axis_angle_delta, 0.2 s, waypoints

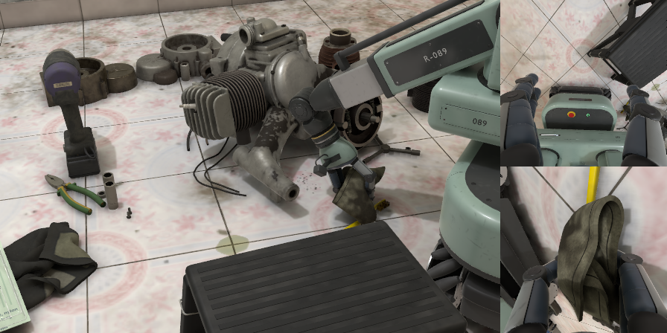R 38 -446 46, -5 58 -81, -7 -81 -58, 14, tips 0 -16 145, 12 11 143, -12 18 145. L 529 -7 525, 0 0 -100, 0 -100 0, 126, tips 0 75 145, 12 -74 147, -12 -74 147. Camera 1155 -11 895, -70 -46 -54, -53 85 -3

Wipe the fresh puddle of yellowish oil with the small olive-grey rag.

right position: 0.0 -1.0 -0.6; rotation: 0.75 0.58 -0.32 0.3; gripper: 0.1; thumb: 0.0 2.5 -1.4; index: 0.0 -1.6 -0.6; middle: 0.0 -1.7 -0.6
left position: 0.1 0.0 0.0
